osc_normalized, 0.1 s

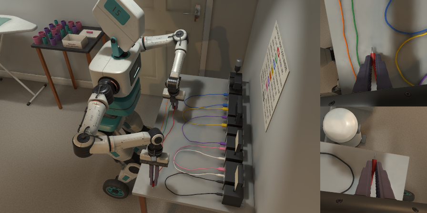R 353 -489 57, 0 -30 -95, -100 -1 0, 9. L 358 81 35, 1 29 -96, 100 -5 0, 10. Base. Camera 545 -1128 1159, -17 72 -68, 98 21 -2

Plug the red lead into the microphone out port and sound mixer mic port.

[0.022, 0.095, 0.058, -0.001, -0.002, 0.039, 1.00, 0.018, 0.034, 0.099, -0.001, -0.003, -0.066, 1.00, 0.000, 0.000, 0.000]
